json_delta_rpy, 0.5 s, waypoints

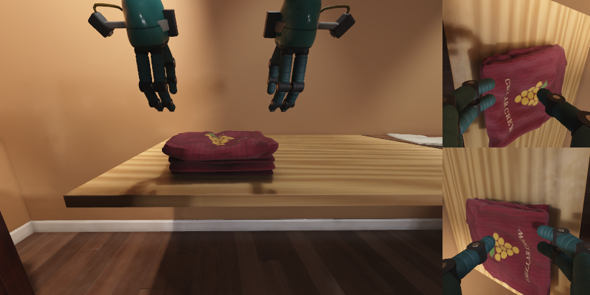R 522 -115 196, 55 0 -84, -84 1 -55, 53, tips 0 -36 145, 12 34 147, -12 34 147. L 518 111 197, 55 -1 -83, 83 0 55, 53, tips 0 35 146, 12 -34 146, -12 -34 147. Base. Head 0 14. Camera 189 0 164, 97 0 -24, 0 -100 0

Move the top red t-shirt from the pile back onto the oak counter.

{"right": {"position": {"x": -31.4, "y": 7.6, "z": -97.2}, "rotation": {"roll": -0.6, "pitch": -21.4, "yaw": 0.0}, "thumb": {"thumb_x": 0.0, "thumb_y": -0.2, "thumb_z": 0.0}, "index": {"index_x": 0.0, "index_y": 0.1, "index_z": -0.1}, "middle": {"middle_x": 0.0, "middle_y": 0.1, "middle_z": -0.1}}, "left": {"position": {"x": -31.8, "y": -8.4, "z": -95.5}, "rotation": {"roll": -0.6, "pitch": -21.3, "yaw": 0.4}, "thumb": {"thumb_x": 0.0, "thumb_y": 0.1, "thumb_z": 0.0}, "index": {"index_x": 0.0, "index_y": -0.4, "index_z": -0.1}, "middle": {"middle_x": 0.0, "middle_y": -0.4, "middle_z": -0.1}}, "head": {"pan": 0.0, "tilt": -0.2}}
